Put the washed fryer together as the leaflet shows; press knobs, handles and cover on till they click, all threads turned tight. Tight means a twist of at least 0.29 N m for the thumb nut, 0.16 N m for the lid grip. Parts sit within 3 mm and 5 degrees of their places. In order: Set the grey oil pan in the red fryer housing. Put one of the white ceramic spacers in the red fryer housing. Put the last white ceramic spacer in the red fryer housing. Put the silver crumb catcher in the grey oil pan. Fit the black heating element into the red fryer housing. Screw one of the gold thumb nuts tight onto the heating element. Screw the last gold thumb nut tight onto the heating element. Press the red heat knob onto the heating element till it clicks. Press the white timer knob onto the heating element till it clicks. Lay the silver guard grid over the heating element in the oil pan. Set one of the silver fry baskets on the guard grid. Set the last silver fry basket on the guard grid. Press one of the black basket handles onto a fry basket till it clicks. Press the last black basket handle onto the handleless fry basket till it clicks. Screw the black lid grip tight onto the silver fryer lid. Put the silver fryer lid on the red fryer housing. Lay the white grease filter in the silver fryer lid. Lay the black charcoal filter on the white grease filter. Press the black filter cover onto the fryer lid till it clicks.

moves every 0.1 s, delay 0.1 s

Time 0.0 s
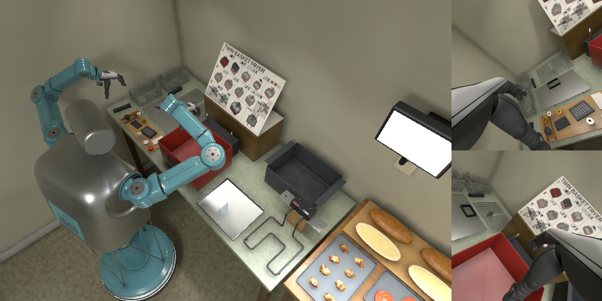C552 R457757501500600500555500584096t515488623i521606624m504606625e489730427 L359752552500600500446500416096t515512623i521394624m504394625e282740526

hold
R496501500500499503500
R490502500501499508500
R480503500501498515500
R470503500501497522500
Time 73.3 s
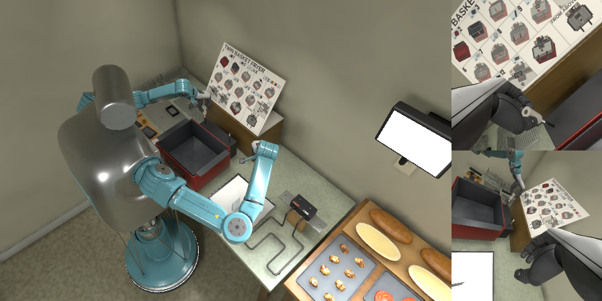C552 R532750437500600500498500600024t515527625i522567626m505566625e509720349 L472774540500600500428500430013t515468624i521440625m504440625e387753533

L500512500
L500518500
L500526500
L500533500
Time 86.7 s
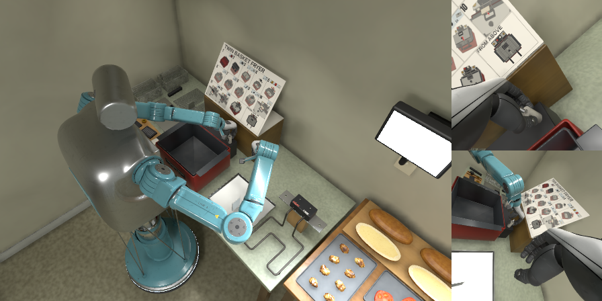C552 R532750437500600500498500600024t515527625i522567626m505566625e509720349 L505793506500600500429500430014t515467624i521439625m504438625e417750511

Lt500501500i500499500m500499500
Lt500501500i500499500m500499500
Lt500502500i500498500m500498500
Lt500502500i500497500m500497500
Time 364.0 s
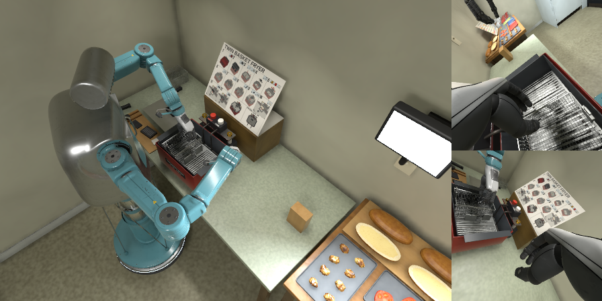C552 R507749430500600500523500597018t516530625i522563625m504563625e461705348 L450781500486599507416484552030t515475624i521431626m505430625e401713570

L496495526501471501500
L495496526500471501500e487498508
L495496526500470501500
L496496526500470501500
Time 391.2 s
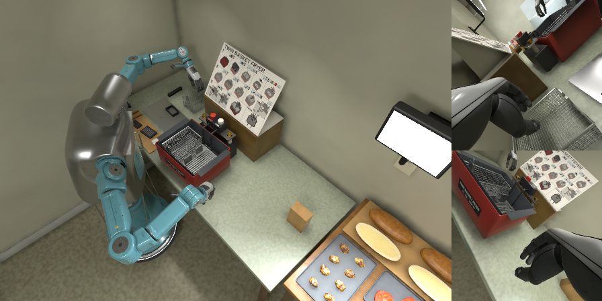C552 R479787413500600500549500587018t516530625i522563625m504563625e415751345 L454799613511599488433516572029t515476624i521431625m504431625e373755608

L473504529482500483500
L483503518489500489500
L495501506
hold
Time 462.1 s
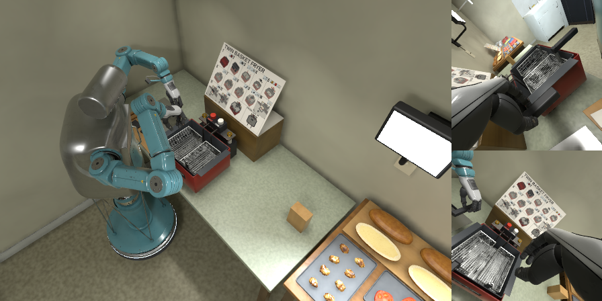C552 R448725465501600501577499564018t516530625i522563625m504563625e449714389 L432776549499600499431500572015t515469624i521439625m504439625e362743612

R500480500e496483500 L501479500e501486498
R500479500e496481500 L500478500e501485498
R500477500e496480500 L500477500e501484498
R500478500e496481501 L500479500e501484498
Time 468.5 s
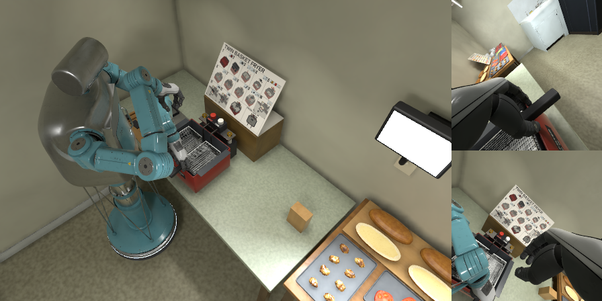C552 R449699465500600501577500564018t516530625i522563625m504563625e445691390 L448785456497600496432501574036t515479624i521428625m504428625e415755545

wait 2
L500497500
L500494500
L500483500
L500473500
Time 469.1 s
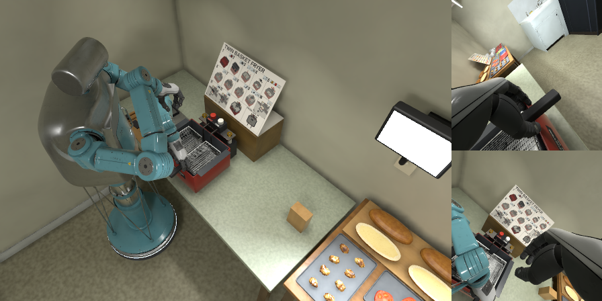C552 R449699465500600501577500564018t516530625i522563625m504563625e445691390 L448784456497600496432501574038t515480624i521427625m504427625e415754545

L500477500
L500490500
hold
hold
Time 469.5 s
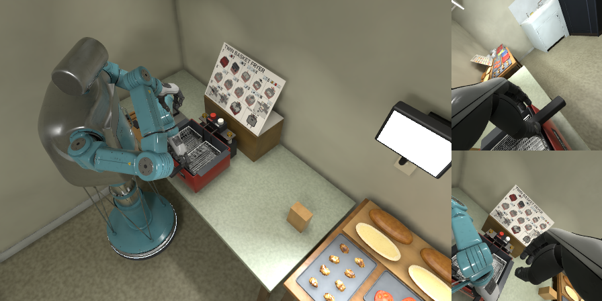C552 R449699465500600501577500564018t516530625i522563625m504563625e445691390 L448776456497600496432501574038t515480624i521427625m504427625e418751544

hold
Lt509495501i500492500m500497501
Lt536477495i502472498m500480504
Lt551457480i504448487m500456500
Lt543441463i505443475m500439488
Lt509436455i504458474m501442475
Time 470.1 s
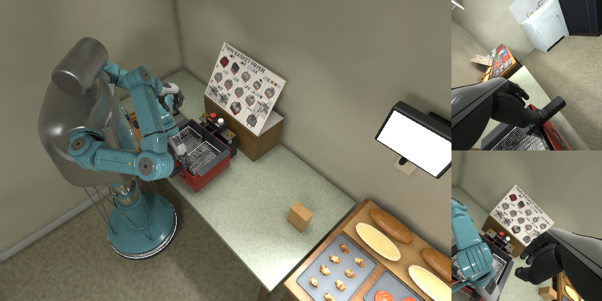C552 R449699465500600501577500564018t516530625i522563625m504563625e445691390 L448776456497600496432501574043t548461621i523399624m504406629e418751544

Lt489453465i502480483
Lt485475481i500494494m501489492
Lt492494497i497507507m500504503
Lt498510507i492531523m499532518
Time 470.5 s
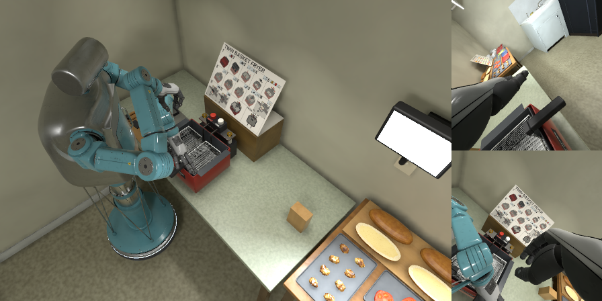C552 R449699465500600501577500564018t516530625i522563625m504563625e445691390 L448776456497600496432501574028t560398575i527359599m504350606e418751544

Lt493526514i491564529m499581508
Lt482539511i494580518m501593475
Lt469546500i498564504m503569450
Lt472537494i500535496
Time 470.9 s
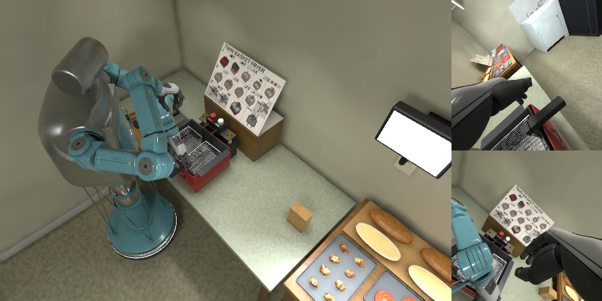C552 R449699465500600501577500564018t516530625i522563625m504563625e445691390 L448776456497600496432501574000t549419587i517416629m504429618e418751544

Lt483520495
Lt493508497i500503499
Lt497502499
L502501502499500498500t498502499
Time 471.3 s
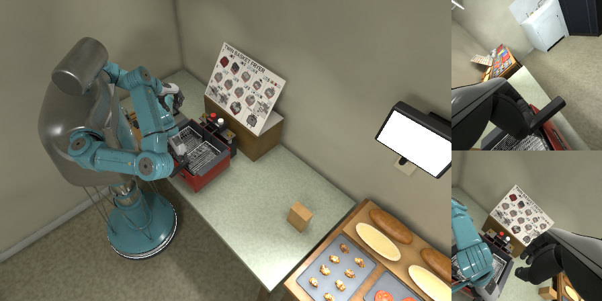C552 R449699465500600501577500564018t516530625i522563625m504563625e445691390 L448776456497600496432501574000t524454582i517450625m506456575e418751544

L504502506497500495500i500501500
L508503512493500491500t499501499
L511505516491500488500t499500499
L510509516492500488500t499500499e483511528
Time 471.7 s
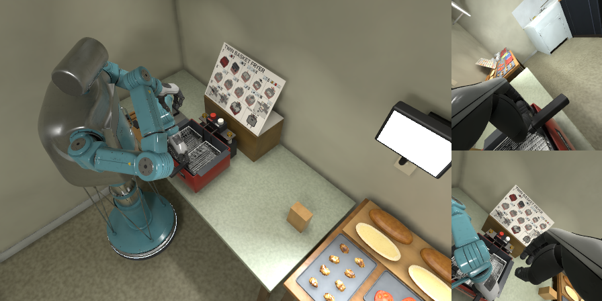C552 R449699465500600501577500564018t516530625i522563625m504563625e445691390 L450777459504599491433510573000t522456581i517452625m506456575e415753549

L507512512494500491500
L504513506496500495500
L502513502
R500500500 L501515501
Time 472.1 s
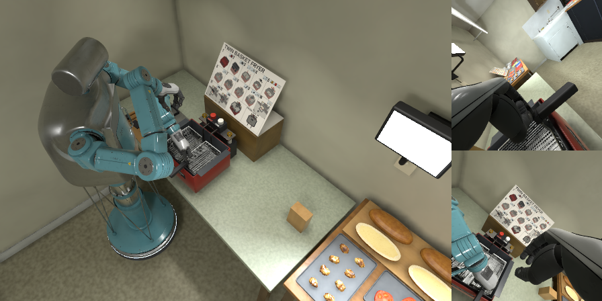C552 R449699465500600501577500564018t516530625i522563625m504563625e445691390 L454780463517597481435526572000t521456580i517452625m506456575e409757558

L500519501
L500520501
hold
hold
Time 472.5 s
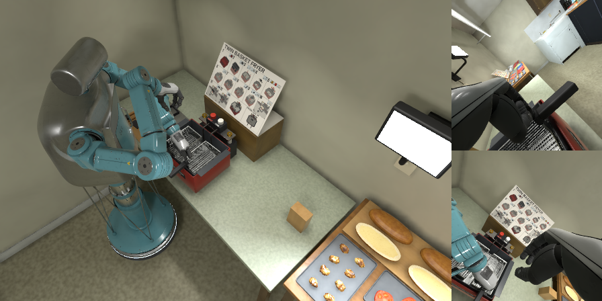C552 R448699465500600501577500564018t516530625i522563625m504563625e445691390 L454781463519596479436529571000t521456580i518454624m506456575e408758558

L501516503
L501511503i499496501
L501503502
L500493501
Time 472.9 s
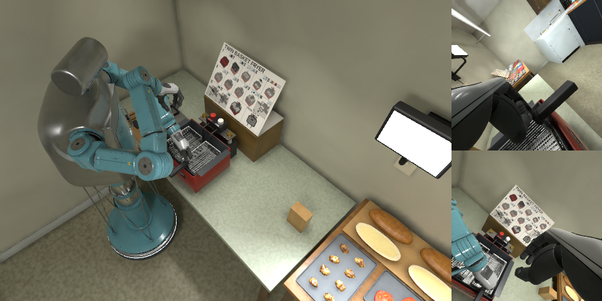C552 R448699465500600501577500564018t516530625i522563625m504563625e445691390 L454781463518596480436528571000t521456580i517453624m506456575e408758558

L500483500i499496502
L500476499i500500501
L499483499i500502500
L500493500
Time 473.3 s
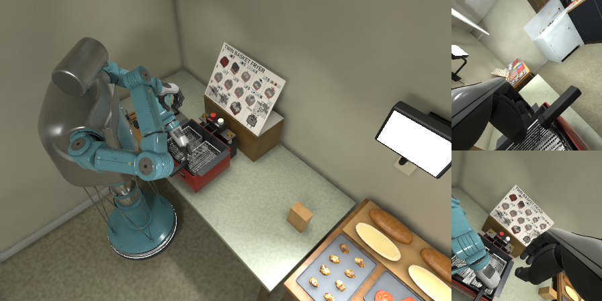C552 R448699465500600501577500564018t516530625i522563625m504563625e445691390 L454774463518597481435526572000t521456580i517450625m506456575e411756557

hold
hold
L500498507500496500500
L501496516500491500500
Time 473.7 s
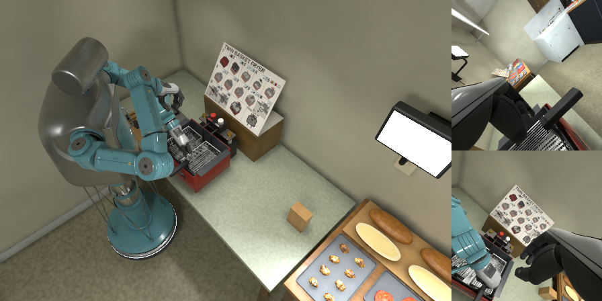C552 R448699465500600501577500564018t516530625i522563625m504563625e445691390 L454773464517597481435526571000t521456580i517453624m506456575e411755557

L502495528500484500500
L502496539500478501500
L501501545501474501500e486506517
L502504546501473501500
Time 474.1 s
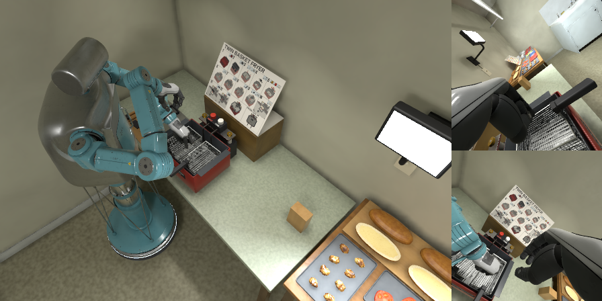C552 R449699465500600501577500564018t516530625i522563625m504563625e445691390 L455771477521597486418525552000t521456580i517453624m506456575e408757562

L503506546501473501500
L503507547501473501500
L502508547501473501500
L502509547500473501500
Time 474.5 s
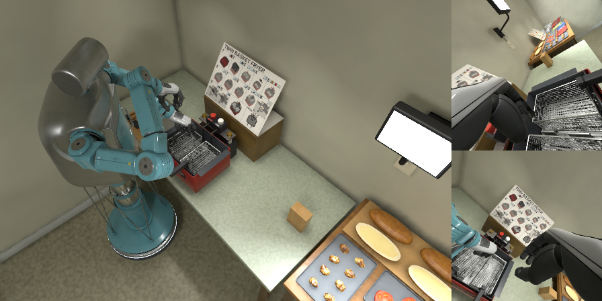C552 R449699465500600501577500564018t516530625i522563625m504563625e445691390 L456774497523597496404524517000t521456580i517453624m506456575e401760568

L503509547500473501500e487503510
L503511547501473501500e489502509
L503516545501474501500e487504508
L502520540501477501500e486506506
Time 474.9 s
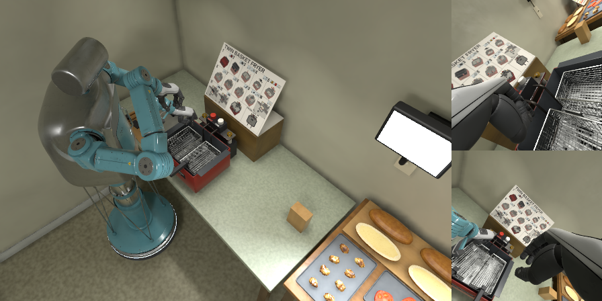C552 R448699465500600501577500564018t516530625i522563625m504563625e445691390 L457778517522597504405522478000t521456580i517453624m506456575e395762572

L502514525501485500500e491504503
hold
L500501501
hold
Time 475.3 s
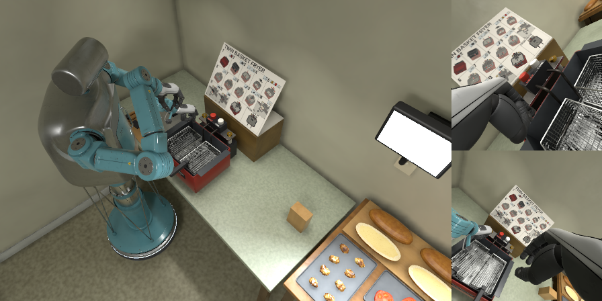C552 R448699465500600501577500564018t516530625i522563625m504563625e445691390 L458783526521597509410522462000t521456580i517453624m506456575e391763574

L500501500
L500505499
L500511499
L500519499
L500524500
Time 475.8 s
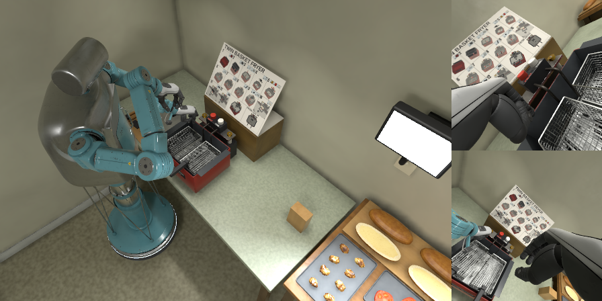C552 R449699465500600501577500564018t516530625i522563625m504563625e445691390 L458785526520598509410522462000t521456580i517453624m506456575e390764574

L499524500
L500519500
L500511500
L500504500
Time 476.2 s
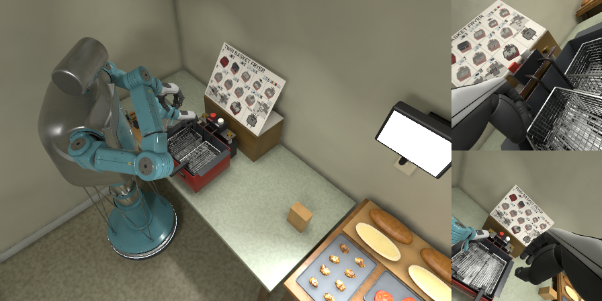C552 R448699465500600501577500564018t516530625i522563625m504563625e445691390 L457794526520598509410522462000t521456580i517453624m506456575e386766574

hold
L500500500
hold
L498499498
L496499496499501499500
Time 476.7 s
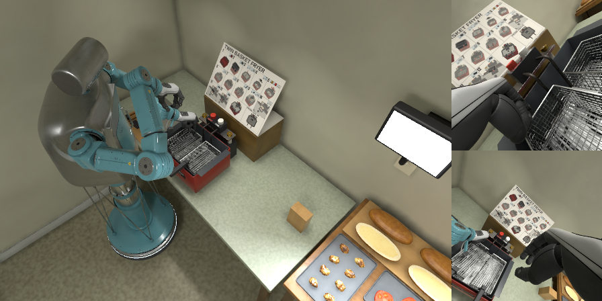C552 R449699465500600501577500564018t516530625i522563625m504563625e445691390 L457795526520597509410522462000t521456580i517453624m506456575e386766574

L496500496
L497501498500500500500
hold
L500500499
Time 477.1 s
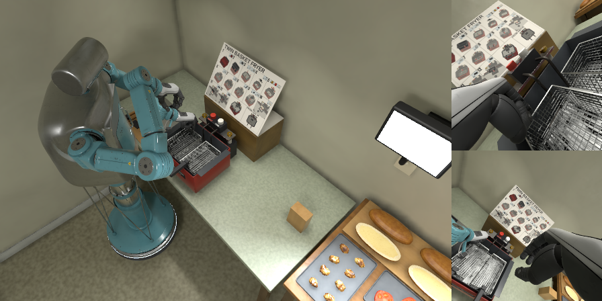C552 R448699465500600501577500564018t516530625i522563625m504563625e445691390 L456795525521597508410523463000t521456580i517453624m506456575e385767573

L501497500
L502494501e505496503
L501487502
L501480502
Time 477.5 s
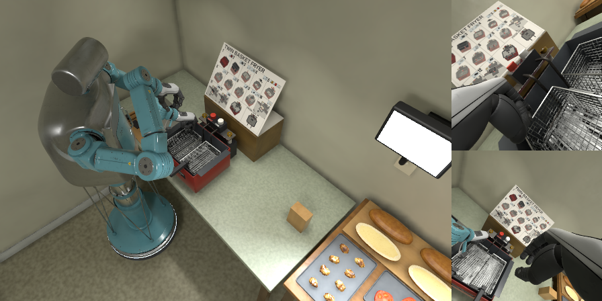C552 R448699465500600501577500564018t516530625i522563625m504563625e445691390 L456794525521597508410523463000t521456580i517453624m506456575e386766574

L501469500
L500464499
L500475500
L500490501
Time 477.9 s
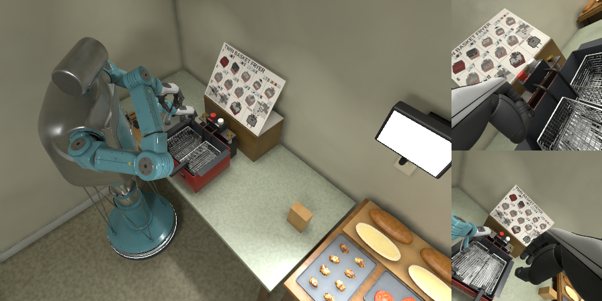C552 R448699465500600501577500564018t516530625i522563625m504563625e445691390 L457782525521597508410523463000t521456580i517453624m506456575e390764573

hold
hold
R500508501500499499500e499503494 L499494506500504501500
R500519502501497499500e497507488 L499487514499509502500
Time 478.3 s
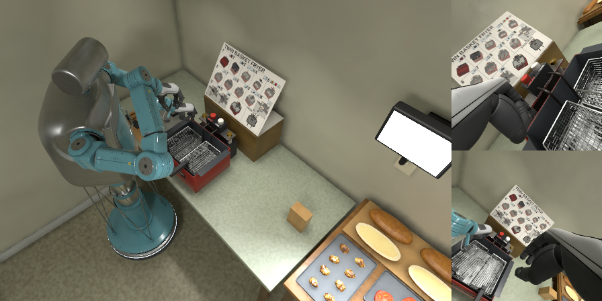C552 R448699465500600501577500564018t516530625i522563625m504563625e445691390 L457780526521597508410523463000t521456580i517453624m506456575e392763573

R500533503502494498500e497518484 L498477526499517504500e487473541
R501545505502492497500 L496470536499523505500
R501551505503492497500 L494468541499527505500
R501553505503491498500 L494470542499528506500
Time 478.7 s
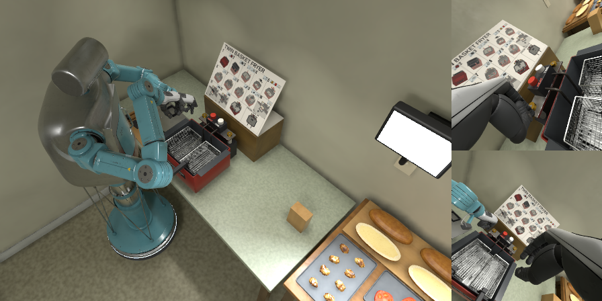C552 R449712466503600503571496570018t516530625i522563625m504563625e444698384 L456771535517598503403517484000t521456580i517453624m506456575e386753588

R501554505503491498500e494545488 L494472541500528506500
R501554505504491497500e490543488 L495473541501528506500
R501553505504492497500 L495474542501528506500
R502553505503492497500 L495475541501528506500
